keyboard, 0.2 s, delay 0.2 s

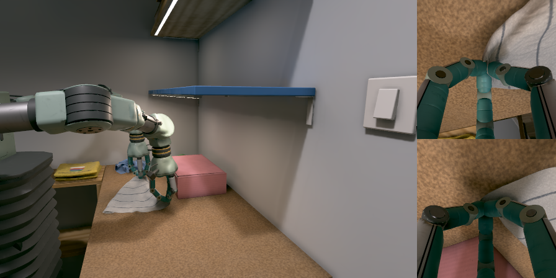R -138 345 821, 7 100 5, -73 1 68, 0, tips 0 -8 144, 6 0 141, -9 4 143. L -282 337 1043, 2 100 9, 32 8 -95, 0, tips 0 10 144, 8 -2 144, -2 -4 142. Base. Camera 385, 0 17 99, 100 -1 0

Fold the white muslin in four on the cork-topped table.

R> d20 f1 w1 q2 l2 z9 L> d14 s1 l1 z12
